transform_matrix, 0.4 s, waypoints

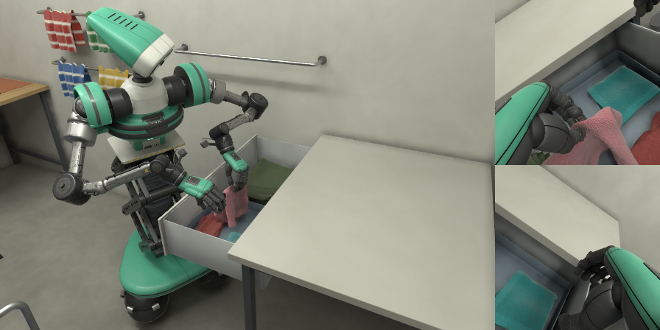R 538 8 237, 15 26 -95, 80 54 27, 60, tips 15 10 125, 21 84 126, 4 84 125, -12 85 121, -28 86 109. L 421 163 185, 6 -21 -98, -95 -31 0, 2, tips 12 -41 124, 21 -58 126, 4 -59 126, -12 -52 122, -27 -53 109. Base. Camera 1454 -457 976, -72 48 -50, 57 82 -4
right matrix: -0.584 0.798 0.146 0.538 0.801 0.537 0.265 0.008 0.133 0.272 -0.953 0.237; gripper: 0.060; thumb: 0.015 0.010 0.125; index: 0.021 0.084 0.126; middle: 0.004 0.084 0.125; ring: -0.012 0.085 0.121; little: -0.028 0.086 0.109
left matrix: 0.302 -0.951 0.064 0.421 -0.927 -0.309 -0.211 0.163 0.221 0.005 -0.975 0.185; gripper: 0.002; thumb: 0.012 -0.041 0.124; index: 0.021 -0.058 0.126; middle: 0.004 -0.059 0.126; ring: -0.012 -0.052 0.122; little: -0.027 -0.053 0.109
base: 0.000 0.000 0.000

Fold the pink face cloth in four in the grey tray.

right matrix: -0.581 0.801 0.144 0.538 0.804 0.536 0.258 0.008 0.130 0.265 -0.955 0.237; gripper: 0.061; thumb: 0.015 0.009 0.125; index: 0.021 0.085 0.126; middle: 0.004 0.085 0.126
left matrix: 0.408 -0.912 0.051 0.419 -0.902 -0.411 -0.133 0.164 0.142 0.008 -0.990 0.180; gripper: 0.000; thumb: 0.016 -0.054 0.119; index: 0.020 -0.048 0.123; middle: 0.004 -0.052 0.123; ring: -0.012 -0.051 0.121; little: -0.028 -0.052 0.109
